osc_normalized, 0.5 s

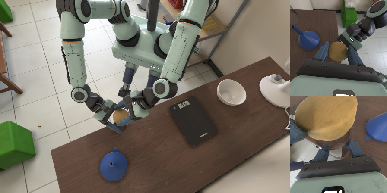R 440 45 39, 12 80 -59, 99 -14 0, 64. L 444 43 151, 37 -59 -72, -85 -53 0, 60. Camera 640 158 750, -46 -7 -89, -32 94 9

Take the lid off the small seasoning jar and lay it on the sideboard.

[0.001, -0.014, 0.012, 0.000, 0.000, 0.000, -0.79, 0.254, 0.438, -0.164, 0.000, 0.000, 0.000, -0.06]
